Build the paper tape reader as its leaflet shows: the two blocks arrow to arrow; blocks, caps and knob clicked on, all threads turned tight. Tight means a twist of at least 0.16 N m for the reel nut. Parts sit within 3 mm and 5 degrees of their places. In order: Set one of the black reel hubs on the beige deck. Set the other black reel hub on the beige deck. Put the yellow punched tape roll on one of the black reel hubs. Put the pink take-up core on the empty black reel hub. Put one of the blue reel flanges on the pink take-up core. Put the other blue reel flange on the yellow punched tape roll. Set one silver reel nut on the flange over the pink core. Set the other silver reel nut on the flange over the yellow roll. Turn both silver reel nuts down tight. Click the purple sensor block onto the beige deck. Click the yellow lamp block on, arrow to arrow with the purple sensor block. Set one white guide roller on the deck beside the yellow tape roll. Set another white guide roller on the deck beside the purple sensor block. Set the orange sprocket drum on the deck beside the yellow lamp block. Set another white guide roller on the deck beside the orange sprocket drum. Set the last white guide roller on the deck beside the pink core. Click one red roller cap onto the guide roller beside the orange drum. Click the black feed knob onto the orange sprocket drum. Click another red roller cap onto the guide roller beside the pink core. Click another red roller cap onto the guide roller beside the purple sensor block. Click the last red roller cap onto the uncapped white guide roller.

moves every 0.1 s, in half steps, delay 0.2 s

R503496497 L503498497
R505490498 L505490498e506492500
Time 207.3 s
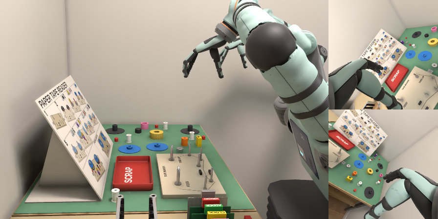C514 R568529564500600500401500512080t513490603i518589604m503590605e655519579 L530528480500600500599500488081t513510603i518411604m503410605e553503405

R507478498e504478500 L507476498e522468498
R510462497501500503500e511456498 L508462496501500503500e532448495
R510450495e511440498 L510448495e532438495
R508444496e505434498 L508442496e530438501
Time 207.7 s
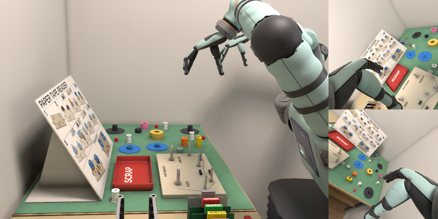C514 R568526564500600500401500512080t513490603i518589604m503590605e656517578 L531525481500600500599500488081t513510603i518411604m503410605e556500405

R501448498e502436501 L501448498e523446502
R496458499e503442503 L497460497500500500500e517452500
R497462497e504446506 L499464497e515454499
R501458498e502446505 L501458498e515454501
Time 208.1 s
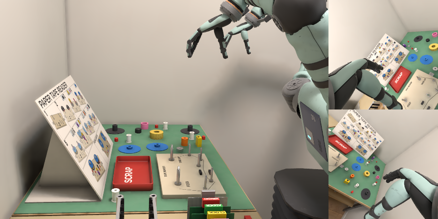C514 R570515564499600500401499512080t513490603i518589604m503590605e658503577 L532513480499600500599501488081t513510603i518411604m503410605e564486404

R503458497e502448505 L501458498e514456503
R503458497e500450504 L501460496e512458502
R499460497e500450504 L500462496e512460502
R496464499e498450506 L499466497e509460504
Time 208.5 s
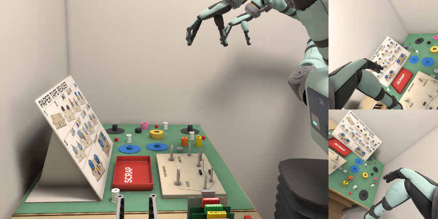C514 R569506564499600500401499512080t513490603i518589604m503590605e660491578 L532504480499600500599501488081t513510603i518411604m503410605e568475404

R496466499e498452506 L496468499e507460503
R499474497500500500500e499454508 L496474499501500498500e506464502
R499486497e498470506 L497488497e501478503
R499496497500500500500 L499498497
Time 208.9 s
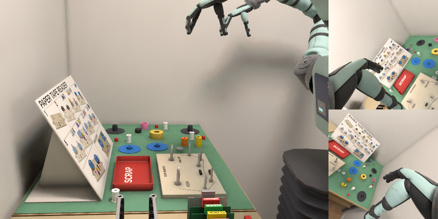C514 R568499564499600500401499512080t513490603i518589604m503590605e660480579 L531497480500600500599500488081t513510603i518411604m503410605e570465405

hold
R499494497500500500500
hold
hold
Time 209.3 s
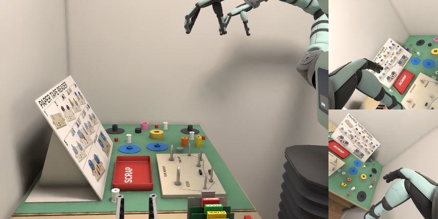C514 R568498564500600500401500512080t513490603i518589604m503590605e659476580 L530497481500600500599500488081t513510603i518411604m503410605e570463405

B505501505
R505496498 B517504517
B531508531
B542512542
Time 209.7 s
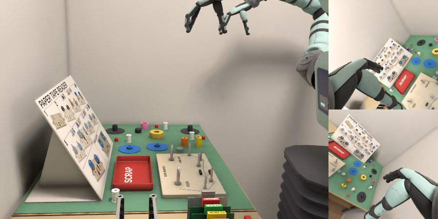C514 R566498563499600500401499511080t513490603i518589604m503590605e658476579 L530496479500600500599500489081t513510603i518411604m503410605e570463404

B547513548
B546513547
B539511539
B526507526
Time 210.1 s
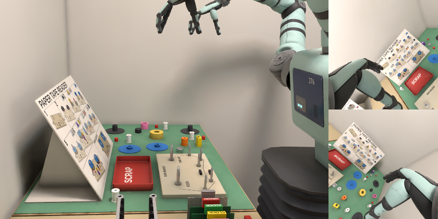C514 R533499548501600500400501498080t513490603i518589604m503590605e627475577 L508497460501600500600499503081t513510603i518411604m503410605e561463392

B511503511
hold
hold
hold
